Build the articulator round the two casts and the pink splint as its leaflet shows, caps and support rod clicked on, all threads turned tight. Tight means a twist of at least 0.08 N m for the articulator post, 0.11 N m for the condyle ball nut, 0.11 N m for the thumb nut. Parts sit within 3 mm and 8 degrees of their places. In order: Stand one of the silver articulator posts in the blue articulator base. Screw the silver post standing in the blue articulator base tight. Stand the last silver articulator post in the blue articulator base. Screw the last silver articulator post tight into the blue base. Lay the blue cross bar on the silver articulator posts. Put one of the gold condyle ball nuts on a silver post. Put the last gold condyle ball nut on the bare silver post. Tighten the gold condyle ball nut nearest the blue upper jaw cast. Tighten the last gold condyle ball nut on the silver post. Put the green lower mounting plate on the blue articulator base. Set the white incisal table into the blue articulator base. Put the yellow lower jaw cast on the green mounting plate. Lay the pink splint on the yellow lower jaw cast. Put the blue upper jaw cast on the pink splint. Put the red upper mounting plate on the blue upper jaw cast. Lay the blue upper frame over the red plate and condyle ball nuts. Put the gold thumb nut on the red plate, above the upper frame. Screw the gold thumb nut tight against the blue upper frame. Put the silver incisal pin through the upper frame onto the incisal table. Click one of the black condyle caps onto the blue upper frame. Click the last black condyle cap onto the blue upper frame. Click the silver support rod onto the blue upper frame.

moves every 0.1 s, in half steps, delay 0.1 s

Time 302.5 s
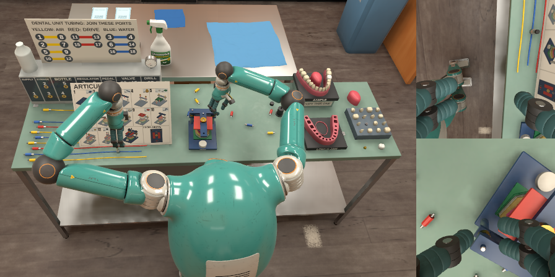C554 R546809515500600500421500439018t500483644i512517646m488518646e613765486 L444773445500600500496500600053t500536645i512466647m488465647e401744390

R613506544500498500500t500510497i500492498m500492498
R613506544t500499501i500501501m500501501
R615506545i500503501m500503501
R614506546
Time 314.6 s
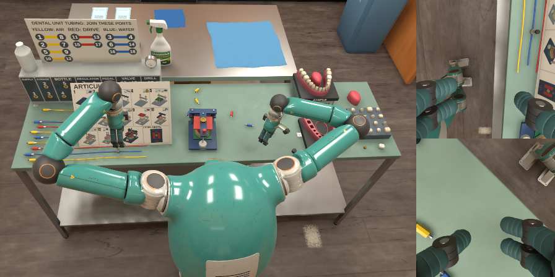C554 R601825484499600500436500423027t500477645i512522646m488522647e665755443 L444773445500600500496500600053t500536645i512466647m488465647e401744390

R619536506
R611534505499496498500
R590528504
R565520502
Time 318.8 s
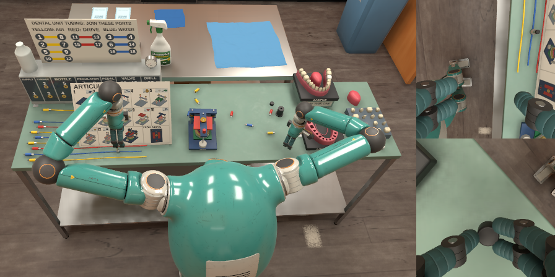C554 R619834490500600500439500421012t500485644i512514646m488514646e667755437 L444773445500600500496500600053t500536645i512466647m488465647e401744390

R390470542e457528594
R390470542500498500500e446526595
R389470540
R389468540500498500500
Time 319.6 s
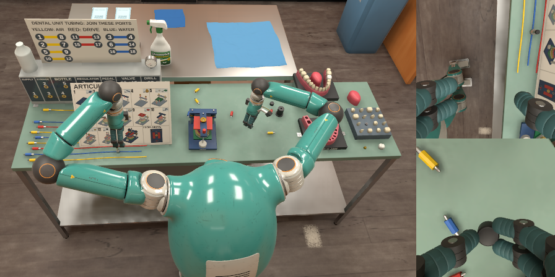C554 R572821508500600500442500419012t500485644i512514646m488514646e638764475 L444773445500600500496500600053t500536645i512466647m488465647e401744390

R392470541e399490553
R392470541503498501500
R394470540503498501500
R397470538
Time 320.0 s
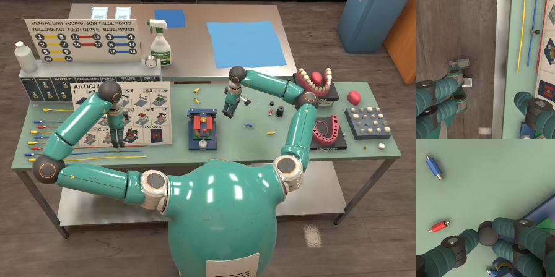C554 R548814517500600500443500418012t500485644i512514646m488514646e615762485 L444773445500600500496500600053t500536645i512466647m488465647e401744390

R419478528500498500500
R442484519
R472492511
hold
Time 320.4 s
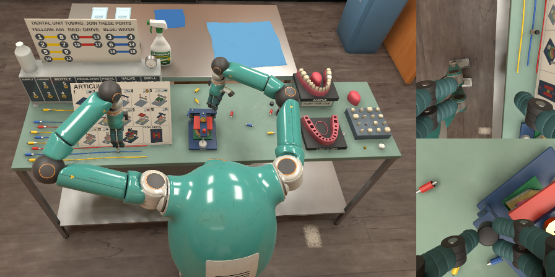C554 R535810522500600499444500417012t500485644i512514646m488514646e600760488 L444773445500600500496500600053t500536645i512466647m488465647e401744390

hold
hold
R498510501
R497520502
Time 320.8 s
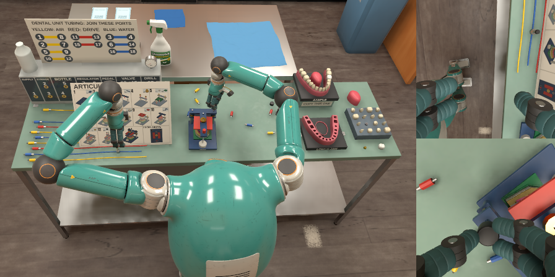C554 R535811522500600500444500417012t500485644i512514646m488514646e601761488 L444773445500600500496500600053t500536645i512466647m488465647e401744390

R498524501
R500520500
hold
hold
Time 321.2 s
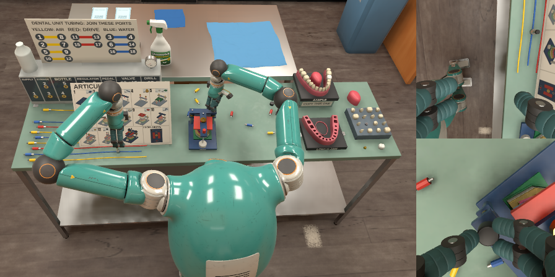C554 R535815522500600500444500417012t500485644i512514646m488514646e601763488 L444773445500600500496500600053t500536645i512466647m488465647e401744390

hold
R498506501
R498512501
R498516501
R500512500
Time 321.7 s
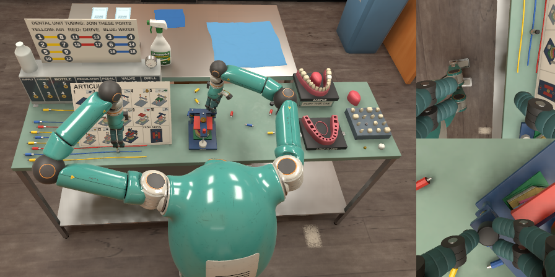C554 R535817522500600500444500417012t500485644i512514646m488514646e600764488 L444773445500600500496500600053t500536645i512466647m488465647e401744390

R500506500
R500502500
hold
hold
hold
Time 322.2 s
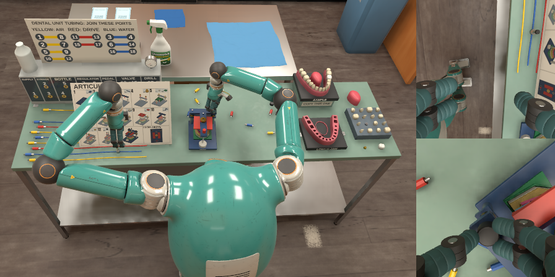C554 R535818522500600500444500417012t500485644i512514646m488514646e600764488 L444773445500600500496500600053t500536645i512466647m488465647e401744390

Rt500516493i500488495m500486495
Rt500525486i500481491m500479490
Rt500526486i500479491m500478490
R500502500t500527485i500480491
R500506500m500478490
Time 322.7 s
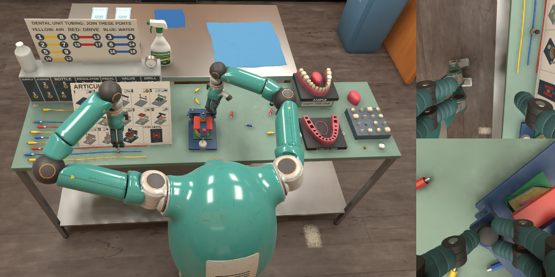C554 R535818523500600500444500417010t500486644i512513645m488513646e600764488 L444773445500600500496500600053t500536645i512466647m488465647e401744390

R500508500
R500512500
R500514500
R500516500
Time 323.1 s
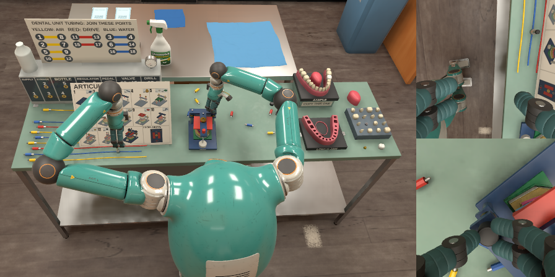C554 R535818523500600500444500417010t500486644i512513645m488513646e601764488 L444773445500600500496500600053t500536645i512466647m488465647e401744390

R499516498
R500518500
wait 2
Rt500520490i500485494m500483493
Rt500507497i500495498m500494498
Rt500499500i500501500m500501500
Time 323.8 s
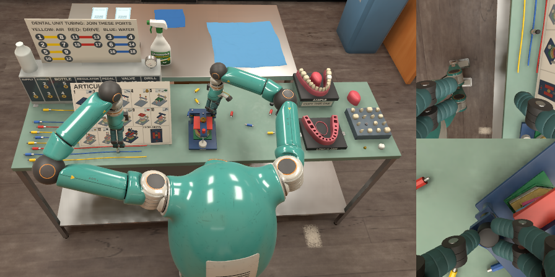C554 R535819523500600500444500417010t500486644i512513645m488513646e601765488 L444773445500600500496500600053t500536645i512466647m488465647e401744390

Rt500498500i500502500m500502500
Rt500498500i500503500m500503500
Rt500497500i500504501m500505501
Rt500494501i500508502m500510502
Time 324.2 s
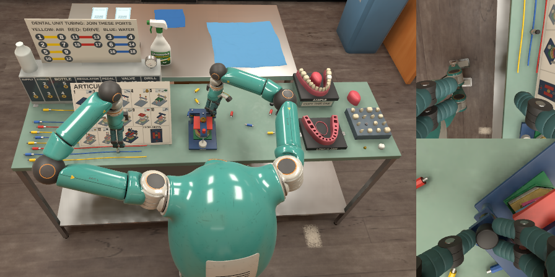C554 R535819522500600500444500417015t500482644i512515644m488514644e601765488 L444773445500600500496500600053t500536645i512466647m488465647e401744390

R500506500t500493501i500510503m500512503
R500490500t500495501i500512503m500513503
R504470502i500512503m500512503
R529460511502510499500i500502500
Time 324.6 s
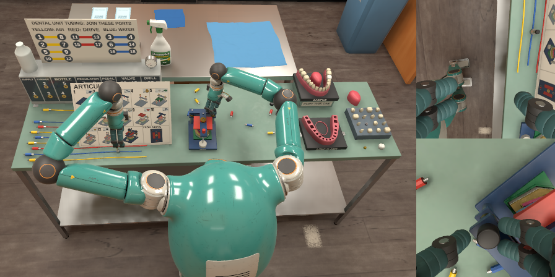C554 R535817523500600500444500417033t500476645i512525647m488526647e601764488 L444773445500600500496500600053t500536645i512466647m488465647e401744390

R559468519502522499500i500498500m500499500
R579486526500528500500m500496499
R581500530498528501500m500495499
R567506524500524500500
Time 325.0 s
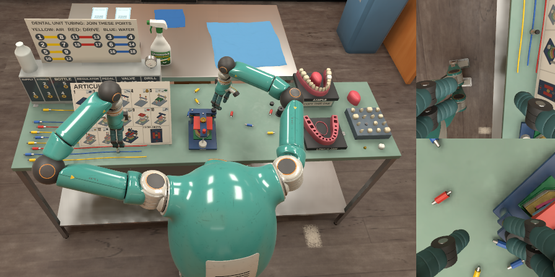C554 R548812527500600500431500427032t500476645i512524647m488525647e611761486 L444773445500600500496500600053t500536645i512466647m488465647e401744390

R546504515500518500500
R522502506
hold
hold
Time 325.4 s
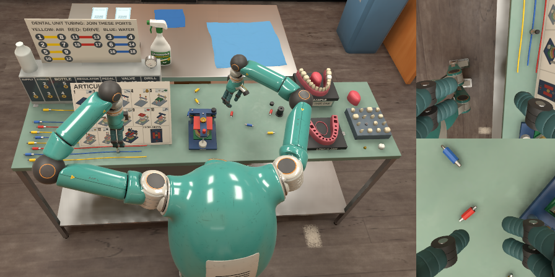C554 R556813529500600500424500435031t500476645i512523647m488523647e615762485 L444773445500600500496500600053t500536645i512466647m488465647e401744390

hold
hold
B504498500
B513491500
B525483501
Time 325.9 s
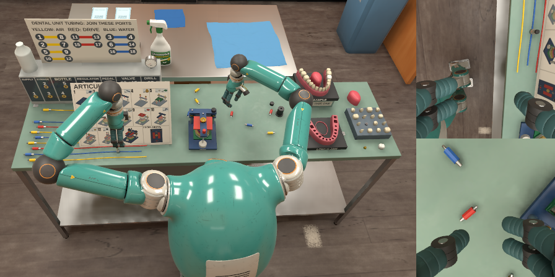C554 R557812532500600501424501435031t500476645i512523647m488523647e616761487 L445773447501600501496499600053t500536645i512466647m488465647e402744393

R505506509 B534477501
B535477500
B527482500
B513491500
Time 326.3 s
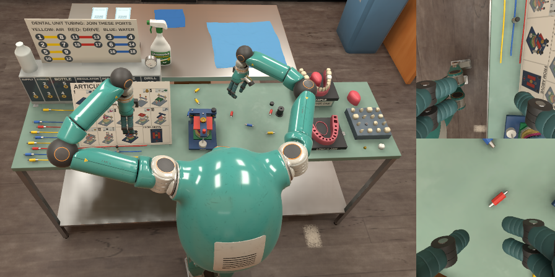C554 R564814548500600499424499435031t500476645i512523647m488523647e623762503 L452773464500600500496500600053t500536645i512466647m488465647e409744408

hold
hold
hold
hold
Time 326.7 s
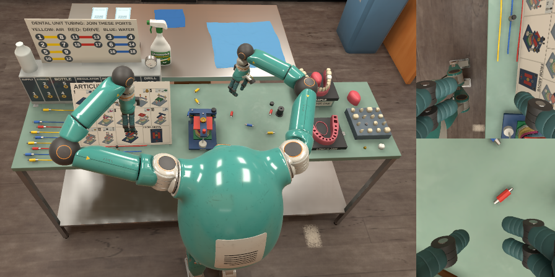C554 R564812547500600500424500435031t500476645i512523647m488523647e623761503 L451773462500600501496499600053t500536645i512466647m488465647e409744408

hold
hold
R499498498
hold
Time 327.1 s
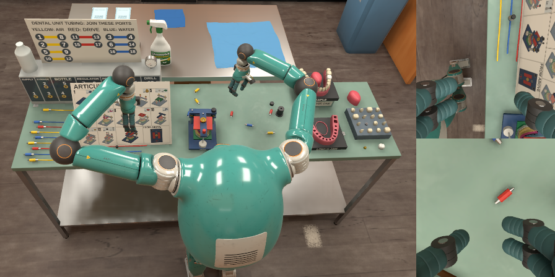C554 R564813547500600500424500435031t500476645i512523647m488523647e623762503 L452773462500600500496500600053t500536645i512466647m488465647e409744408

hold
R528512509500516500500
R559526515500534500500
R590538520500550500500
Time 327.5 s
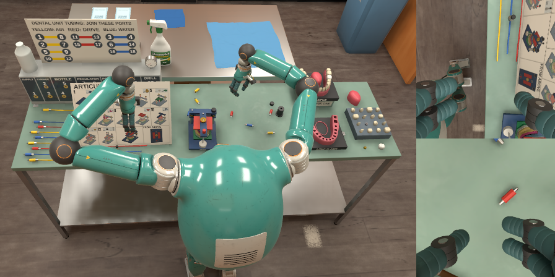C554 R570815549500600500417500444031t500476645i512523647m488523647e627763502 L452773463500600500496500600053t500536645i512466647m488465647e409744408

R606546525500560500500
R613548528500566500500
R614550530500566500500
R611548529500564500500
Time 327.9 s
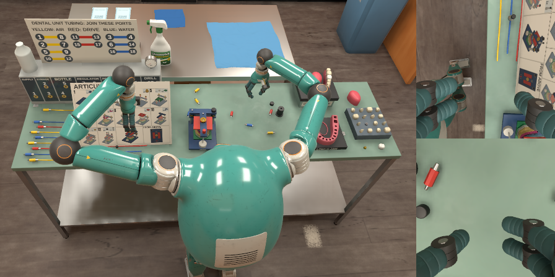C554 R593826554500600500401500488031t500476645i512523647m488523647e640767497 L452773463500600500496500600053t500536645i512466647m488465647e409744408

R605546527500562500500
R585536520500550500500
R562526515502534499500
R532514507501518497500
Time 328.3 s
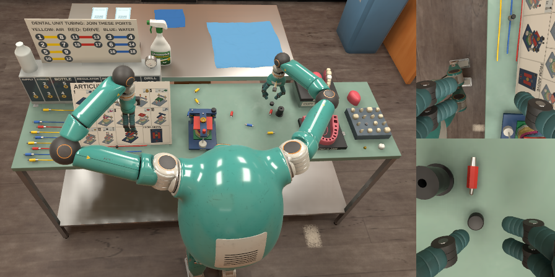C554 R612834559499600500403499525031t500476645i512523647m488523647e647770493 L452773463500600500496500600053t500536645i512466647m488465647e409744408

hold
R500500500500500500500
hold
R500504500i500499500
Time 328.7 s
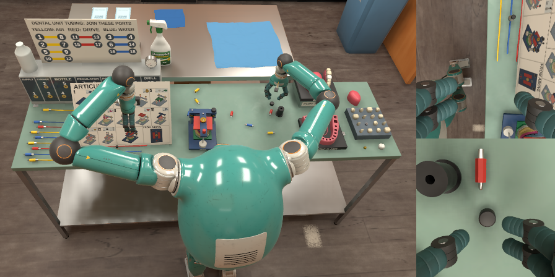C554 R613834559500600500404500528031t500476645i512523647m488523647e647770493 L452773462500600500496500600053t500536645i512466647m488465647e409744408

R499524498t500504499i500496499m500497499
R498544497t500501500i500498500m500498500
R499548498t500505499i500496499m500496499
R498540501t500500501i500501500m500500501
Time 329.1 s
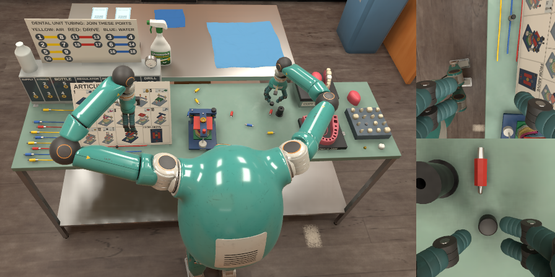C554 R613841559500600500404500528026t500478645i512521647m488521646e646773493 L452773463500600500496500600053t500536645i512466647m488465647e409744408

R500524500i500501500
hold
Rt500499500
hold
Rt500505500i500496500m500495500
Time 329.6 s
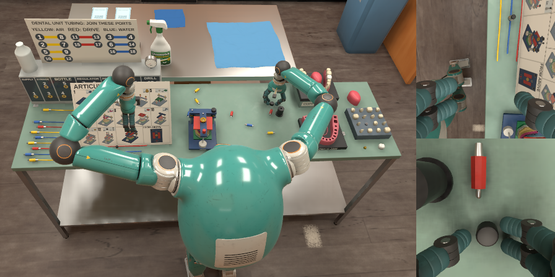C554 R613844559500600500404500528027t500478646i512521646m488522647e646775493 L452773462500600500496500600053t500536645i512466647m488465647e409744408

Ri500495500m500494500
R501500497500502500500t500505500m500494500
Rt500505500i500495500m500495500
R500500500500500500500t500503499i500499500m500497499
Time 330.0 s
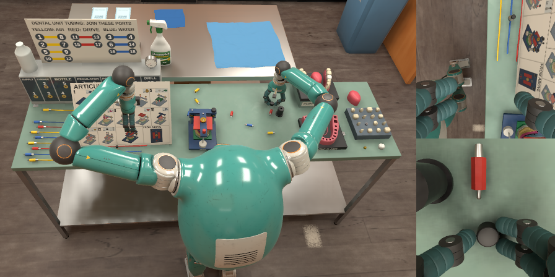C554 R613844559500600500404500528016t500483646i512517647m488516647e647775493 L452773462500600500496500600053t500536645i512466647m488465647e409744408

Rt500508497i500495498m500493497
Rt500513494i500490496m500489495
Rt500514494
R500496500t500514494i500489496m500490496
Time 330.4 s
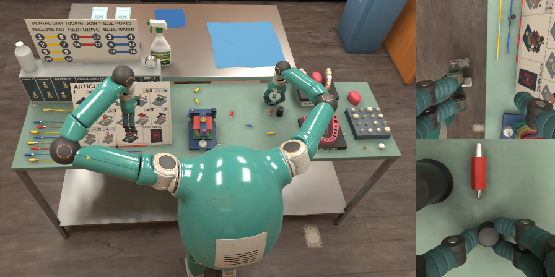C554 R613844559500600500404500528012t500486645i512515646m488514646e646775493 L452773463500600500496500600053t500536645i512466647m488465647e409744408

R500484500m500490496
R495470499500498500500m500489496
R465460490500492500500i500488496
R431456480500486500500
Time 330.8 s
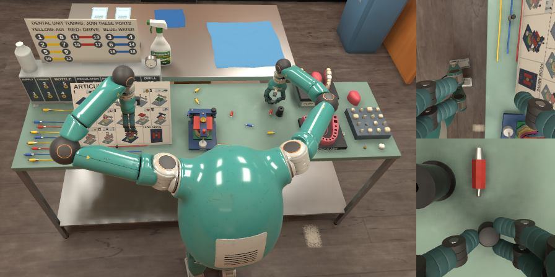C554 R608838557500600500403500524011t500486645i512515646m488514646e646772493 L452773462500600500496500600053t500536645i512466647m488465647e409744408

R405460471500482500500
R396466467500480500500e467480519
R391468466500478500500
R391468466500478500500
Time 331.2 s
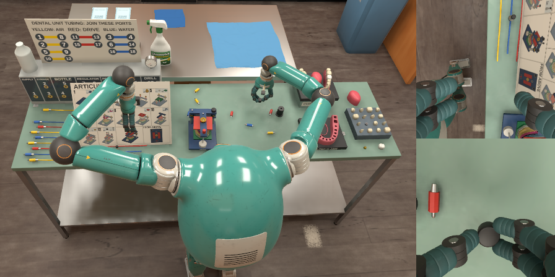C554 R589831551500600501401500511011t500486645i512515646m488513646e640768497 L452773463500600500496500600053t500536645i512466647m488465647e409744408

R390468464498478501500
R392470465498480501500
R392468465498480501500
R392468465500478500500
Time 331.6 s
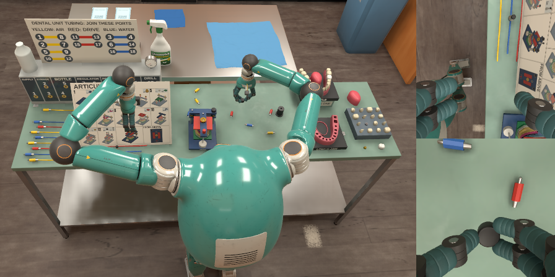C554 R562823543500600500400500494011t500486645i512515646m488513646e627766502 L452773463500600500496500600053t500536645i512466647m488465647e409744408

R392468465500478500500
R391468466500478500500
R391468466498478501500
R392468465501478502500m500490497
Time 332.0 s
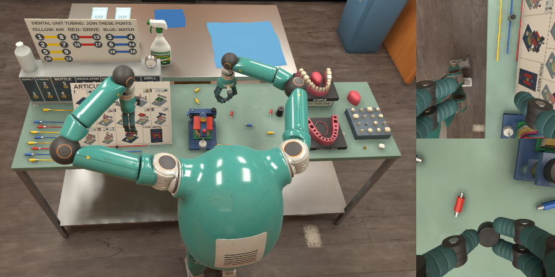C554 R542817537500600500402500479011t500486645i512515646m488513646e609764506 L452773462500600500496500600053t500536645i512466647m488465647e409744408

R392470465501480502500
R401470467500480500500
R421476474500484500500
R443484482501490502500
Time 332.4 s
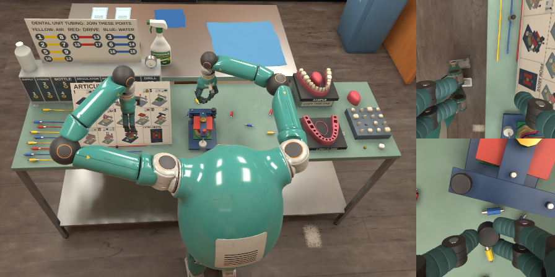C554 R521811530500600500406500465011t500486645i512515646m488514646e591760505 L452773462500600500496500600053t500536645i512466647m488465647e409744408

R472492491501494502500t500512495i500489496m500491497
R492498498
hold
hold
R489504488t500511496i500490496m500492497
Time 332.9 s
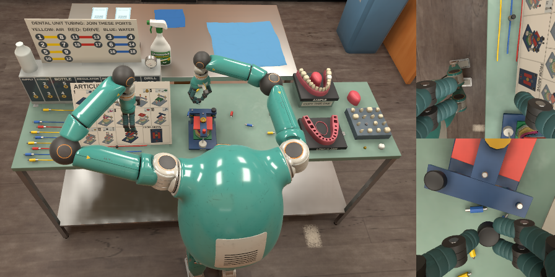C554 R517810529500600500407500463011t500486645i512515646m488514646e587760505 L452773463500600500496500600053t500536645i512466647m488465647e409744408

R476510474
R467514466
R468514468i500491496
R478518478
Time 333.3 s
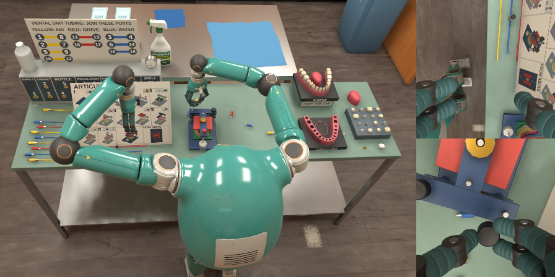C554 R511813523500600500407500463012t500486645i512515646m488514646e583761504 L452773462500600500496500600053t500536645i512466647m488465647e409744408

R489520488
R498514497498500501500t500510496i500491497m500493497
hold
hold
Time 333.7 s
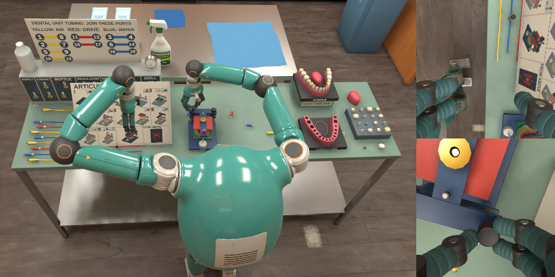C554 R510815522499600500407499463012t500486645i512515646m488514646e582762504 L452773463500600500496500600053t500536645i512466647m488465647e409744408

Rt500511495
Ri500490496m500492497
R500506500
R500510500t500512495i500489496m500491497
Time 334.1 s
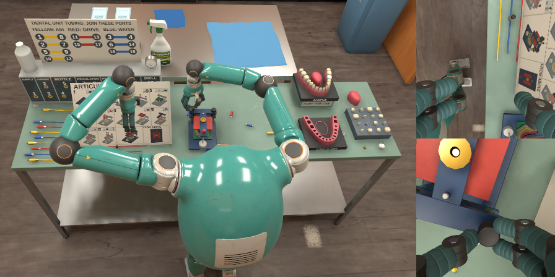C554 R510815522499600500407499463012t500486645i512515646m488514646e582763504 L452773462500600500496500600053t500536645i512466647m488465647e409744408

R499514498
R500512500
R500508500
hold
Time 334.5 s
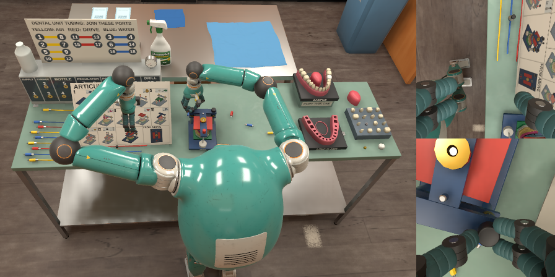C554 R510818522499600500407499463012t500486645i512515646m488514646e583764504 L452773463500600500496500600053t500536645i512466647m488465647e409744408

hold
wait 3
R501502497
hold
hold
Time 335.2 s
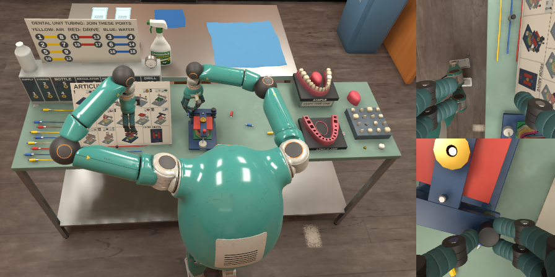C554 R510818521499600500407499463012t500486645i512515646m488514646e583764504 L452773462500600500496500600053t500536645i512466647m488465647e409744408

hold
R500502500
R500504500
hold
R500504500
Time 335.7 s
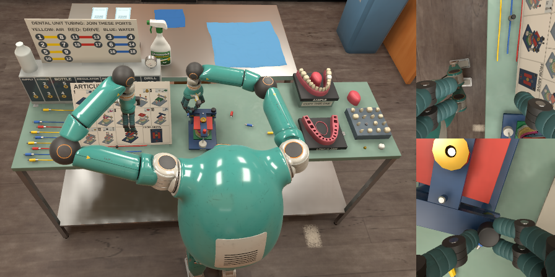C554 R510818521499600500407499463011t500486645i512515646m488514646e583764504 L452773462500600500496500600053t500536645i512466647m488465647e409744408

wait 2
R500502500t500518491i500484493m500486494
Rt500521489i500482492m500483493
Rt500522489i500481492
R500504500t500523488i500480491m500482492
R500506500
R500508500
R500512500
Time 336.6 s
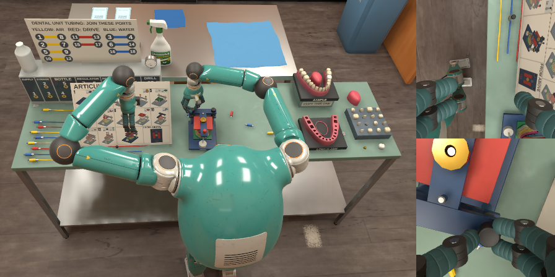C554 R510819521499600500407499463010t500487644i512515645m488513646e583764504 L452773462500600500496500600053t500536645i512466647m488465647e409744408

R500514500
R500516500
R502518499t500524487i500479491m500482492
hold
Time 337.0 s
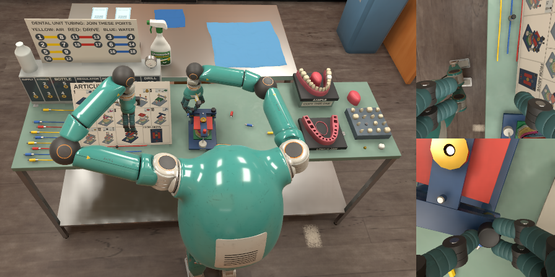C554 R510819522499600500407499463010t500487644i512515645m488513646e583764504 L452773462500600500496500600053t500536645i512466647m488465647e409744408

Rt500525487m500481492
R500518500t500526486m500480491
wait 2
Rt500514494i500489496m500489496 L487524510500484500500t500492500i500508500m500509500
Rt500499500i500499500m500499500 L473554518500464500500t500488500i500512500m500512500
Rt500498500i500501500m500501500 L461578525500448500500t500488500i500512500m500512500
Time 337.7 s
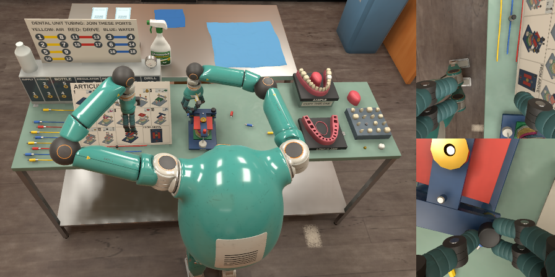C554 R510819522499600500407499463011t500486644i512515645m488513646e583765504 L449779464500600500483500599042t500530646i512471647m488471647e409744406

Rt500497500i500502500m500503500 L454590529500440500500t500491500
R502518499t500497500i500504500m500504500 L451598531500436500500t500495499i500504499m500504499
Rt500493501i500507501m500509501 L452600532501436502500t500497500i500503500m500503500
Rt500491502i500509502m500510502 L452600532501434502500t500496499i500503499m500504499
